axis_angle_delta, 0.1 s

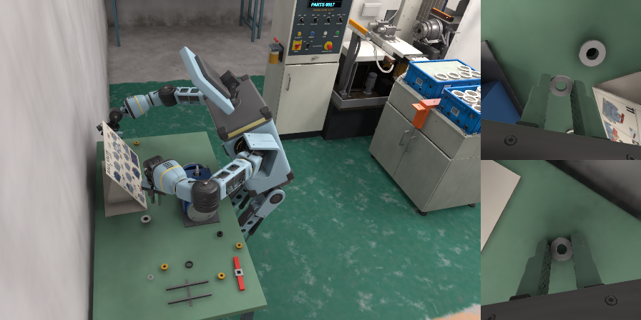R 680 -370 15, 29 28 -92, 70 -71 1, 23. L 472 208 139, 2 0 -100, 86 -51 2, 23. Base. Camera 525 1415 1357, -26 -73 -63, -96 27 8

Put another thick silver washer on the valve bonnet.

right position: 0.0 0.0 -0.1; rotation: -0.84 0.54 -0.01 0.1; gripper: 0.1
left position: -4.2 -1.0 2.6; rotation: 0.00 1.00 -0.02 0.6; gripper: 0.0
base: 0.0 0.0 0.0
